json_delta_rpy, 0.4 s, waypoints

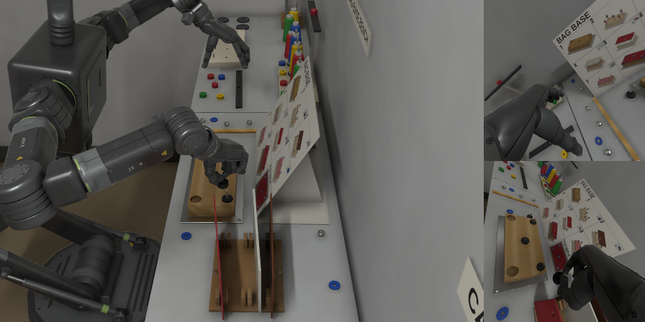R 471 -319 142, 3 3 -100, 65 76 4, 0, tips 17 37 106, 19 53 108, 7 45 63, -10 43 56, -22 42 51. L 446 160 194, 0 0 -100, -100 0 0, 96, tips 15 12 123, 21 -106 124, 4 -106 125, -13 -107 122, -28 -104 102. Base. Camera 553 -1246 862, -4 81 -58, 100 3 -2

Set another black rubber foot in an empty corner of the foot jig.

{"right": {"position": {"x": -67.5, "y": 51.1, "z": -56.5}, "rotation": {"roll": 1.5, "pitch": -1.0, "yaw": 3.2}, "thumb": {"thumb_x": 1.0, "thumb_y": 5.0, "thumb_z": -2.0}, "index": {"index_x": 1.0, "index_y": -5.0, "index_z": -3.0}, "middle": {"middle_x": 0.0, "middle_y": 0.0, "middle_z": -0.1}, "ring": {"ring_x": -0.6, "ring_y": -0.4, "ring_z": 0.5}, "little": {"little_x": 0.4, "little_y": 0.0, "little_z": -0.1}}, "left": {"position": {"x": -0.2, "y": 0.2, "z": 0.0}}, "base": {"forward": -0.1, "left": 0.1, "turn_left": 0.0}}
